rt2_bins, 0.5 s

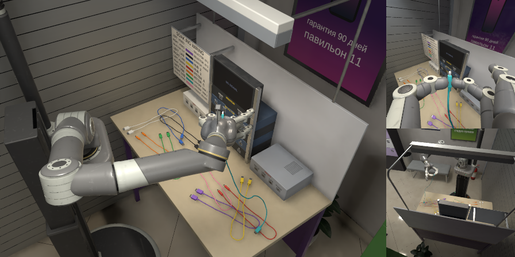R 556 -184 539, 50 81 -31, 85 -52 3, 3, tips 0 -16 157, 30 95 176, 0 10 160, -30 95 176. Camera 146 -994 1338, 25 68 -69, 94 -35 0

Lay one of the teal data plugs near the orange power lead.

0 86 177 70 113 135 172 255 128 128 128 128 128 128 128 128 128 128 128 128
